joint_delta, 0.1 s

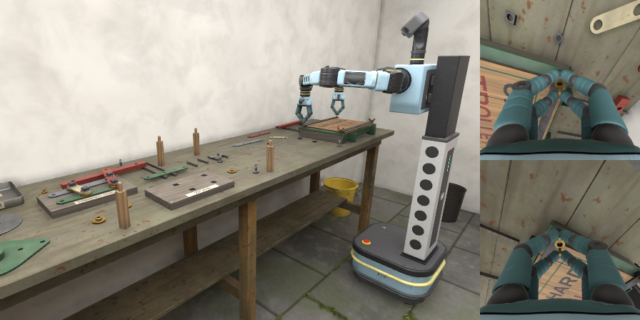R joints 90 33 -93 74 -89 87 11, 565 -185 923, 0 0 -100, -87 -49 0, 0, tips 19 -8 130, 19 7 131, -19 7 131, -19 -7 131. L joints 95 37 -101 77 -84 84 57, 560 208 926, 0 0 -100, 95 30 0, 0, tips 19 7 130, 19 -7 130, -19 -8 131, -19 7 131. Torso joints 676. Base. Camera -524 1778 1262, 69 -66 -30, -70 -72 0

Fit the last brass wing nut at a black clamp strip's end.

R494502498502495492500500t500510496i500483490m500481490r500518490 L493499498499496492501500t500489495i500517490m500518491r500482490 B500500500
